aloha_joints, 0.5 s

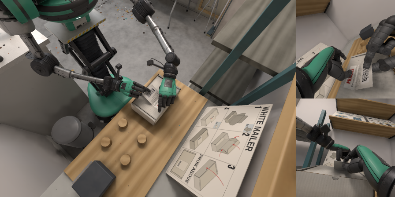R joints 7 15 -32 89 45 24 -9, 550 -29 124, 81 50 -31, 45 -18 88, 0, tips 15 42 123, 17 52 125, 6 45 62, -10 43 56, -22 42 51. L joints 56 10 -50 49 96 -39 -60, 645 -45 114, 24 -42 -88, -44 76 -48, 27, tips 16 -20 123, 15 -79 125, 6 -44 74, -10 -40 66, -22 -39 60. Torso joints 361. Base. Camera 751 -286 715, -26 34 -90, 75 66 4
[0.971, 0.179, -0.864, 0.858, 1.670, -0.674, -1.051, 0.28, 0.016, -0.020, 0.123, 0.015, -0.079, 0.125, 0.006, -0.044, 0.074, -0.010, -0.040, 0.066, -0.022, -0.039, 0.060, 0.119, 0.255, -0.555, 1.547, 0.793, 0.421, -0.156, 0.00, 0.015, 0.042, 0.123, 0.017, 0.052, 0.125, 0.006, 0.045, 0.062, -0.010, 0.043, 0.056, -0.022, 0.042, 0.051, 0.361, 0.000, 0.000, 0.000]

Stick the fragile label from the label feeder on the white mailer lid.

[0.966, 0.159, -0.855, 0.821, 1.683, -0.674, -1.092, 0.39, 0.014, -0.009, 0.125, 0.015, -0.079, 0.125, 0.006, -0.044, 0.074, -0.010, -0.040, 0.066, -0.021, -0.039, 0.059, 0.120, 0.255, -0.554, 1.549, 0.794, 0.419, -0.155, 0.00, 0.017, 0.049, 0.121, 0.018, 0.046, 0.123, 0.006, 0.045, 0.062, -0.010, 0.043, 0.056, -0.021, 0.042, 0.051, 0.360, 0.000, 0.000, 0.000]
